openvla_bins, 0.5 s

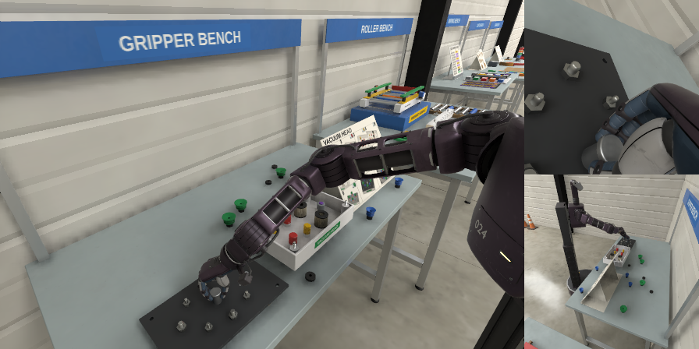R -116 297 687, 3 88 47, -100 0 6, 15, tips 13 22 104, 20 49 105, 4 50 105, -9 36 47, -17 32 46. Base. Camera 635, -3 -88 -47

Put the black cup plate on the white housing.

131 77 110 128 128 128 0 128 128 128 128 128 128 128 128 128 128 128 128 128 128 128 128 128 128
